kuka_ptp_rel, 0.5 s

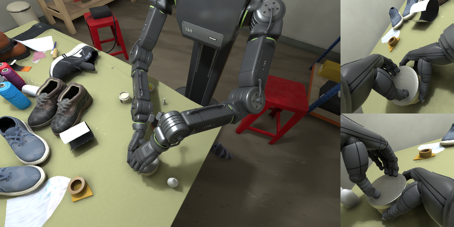R joints 40 7 -52 67 7 -29 99, 651 69 20, 29 79 -54, 94 -34 0, 74, tips 12 -5 104, 19 82 105, 6 81 105, -8 36 47, -18 35 43. L joints 54 18 -48 70 44 -64 5, 652 77 60, 1 0 -100, -86 50 -1, 45, tips 13 -10 104, 18 -67 105, 3 -67 105, -10 -69 102, -24 -70 92. Torso joints 597. Camera 774 231 624, -49 -27 -83, -53 85 4

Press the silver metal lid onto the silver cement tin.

R: PTP_REL {A1 -0.40, A2 0.33, A3 0.19, A4 1.29, A5 -0.37, A6 -0.67, A7 0.13}
R: GRIP(78.4)
R: SET_thumb({thumb_x 0.0, thumb_y -18.3, thumb_z -2.3})
R: SET_index({index_x 0.7, index_y 15.9, index_z -1.5})
R: SET_middle({middle_x -0.5, middle_y 9.3, middle_z 0.0})
L: PTP_REL {A1 1.37, A2 0.75, A3 0.60, A4 3.03, A5 0.34, A6 -3.29, A7 1.41}
L: GRIP(46.2)
L: SET_index({index_x 0.0, index_y -1.3, index_z 0.3})
L: SET_middle({middle_x 0.0, middle_y -1.0, middle_z 0.2})
